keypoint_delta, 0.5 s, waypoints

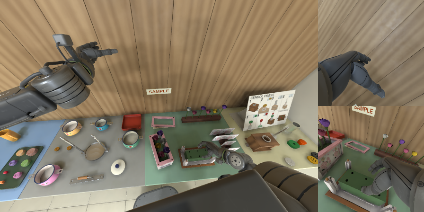R 254 650 221, -45 89 -3, -7 -1 100, 45, tips 13 11 105, 20 68 106, 6 68 106, -8 34 55, -18 32 50. L -181 133 377, 55 3 83, 84 -1 -55, 81, tips 13 10 103, 18 -89 104, 3 -90 105, -11 -90 102, -24 -88 86. Base. Camera 755, 0 74 67, 100 0 0

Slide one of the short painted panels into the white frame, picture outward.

R528427503578525534582525482t500512500i499486500m500487500r500500500l500500500 L499500500 B500500500
